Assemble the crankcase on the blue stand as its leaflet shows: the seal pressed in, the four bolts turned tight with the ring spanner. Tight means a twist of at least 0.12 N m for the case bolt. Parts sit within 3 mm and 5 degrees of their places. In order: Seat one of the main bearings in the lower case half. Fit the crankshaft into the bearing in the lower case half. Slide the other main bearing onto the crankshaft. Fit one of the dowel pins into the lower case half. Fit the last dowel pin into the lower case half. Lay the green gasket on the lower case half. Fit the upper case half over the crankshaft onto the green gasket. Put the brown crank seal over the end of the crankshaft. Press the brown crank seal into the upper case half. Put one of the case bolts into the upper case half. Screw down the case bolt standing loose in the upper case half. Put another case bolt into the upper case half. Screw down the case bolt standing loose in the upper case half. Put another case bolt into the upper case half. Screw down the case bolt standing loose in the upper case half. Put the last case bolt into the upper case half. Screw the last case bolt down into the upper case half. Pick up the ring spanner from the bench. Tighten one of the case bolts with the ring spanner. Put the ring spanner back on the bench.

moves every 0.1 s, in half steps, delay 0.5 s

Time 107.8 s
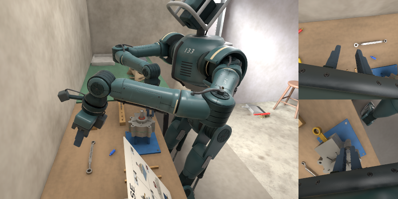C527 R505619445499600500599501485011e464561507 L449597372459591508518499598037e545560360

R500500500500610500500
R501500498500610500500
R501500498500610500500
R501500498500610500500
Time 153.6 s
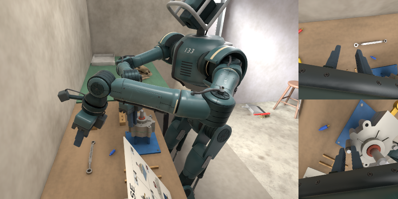C527 R485619425501600500548500588016e470574498 L449597372459591508518499598037e545560360

R500500500498388499500
R500498500498390499500
R500500500500390500500
R500500500500388500500
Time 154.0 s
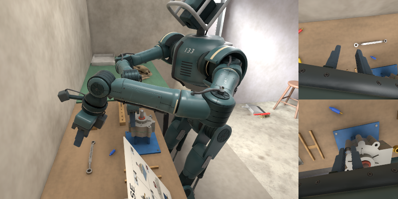C527 R485619425500600501471500596016e470570498 L449597372459591508518499598037e545560360

R500500500498388499500
R500500500498390499500
R500500500498390499500
R501500498498390499500
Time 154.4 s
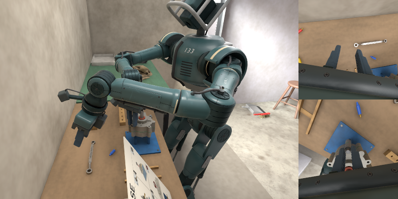C527 R485619425500600500411500545016e469568498 L449597372459591508518499598037e545560360

R500500500498390499500
R500500500500388500500
R500500500500388500500
R500500500498390499500
